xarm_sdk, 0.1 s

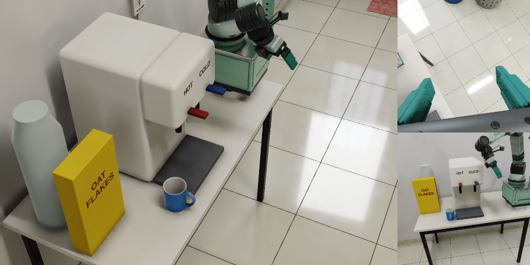R 320 307 435, -43 33 -84, 37 91 16, 94. Camera 1747 755 1492, -65 -34 -68, -45 89 -2
arm.set_servo_cartesian([320.5, 306.9, 435.1, 168.9, -31.1, 163.7])
arm.set_gripper_position(850)

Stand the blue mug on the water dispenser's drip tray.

arm.set_servo_cartesian([335.7, 301.3, 387.2, 168.0, -29.1, 175.2])
